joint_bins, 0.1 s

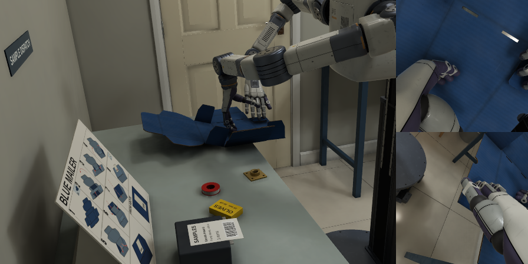R joints -23 92 -20 113 112 -36 -90, 317 -382 806, 10 -13 -99, 4 99 -13, 31, tips 55 104 74, 27 143 97, 4 157 95, -18 145 97, -40 123 86. L joints 72 -17 -95 57 83 -85 59, 397 -193 858, -68 21 -71, -68 20 71, 96, tips 15 17 120, 21 -111 121, 4 -111 123, -13 -112 118, -28 -109 99. Torso joints 722. Base. Camera 688 1268 1440, -7 -92 -39, -99 11 -9

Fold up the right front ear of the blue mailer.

128 126 129 128 125 126 130 79 128 128 128 127 128 127 128 129 127 128 128 128 128 128 128 128 129 128 129 128 128 128 255 128 128 128 128 128 128 128 128 128 128 128 128 128 128 128 128 128 128 128
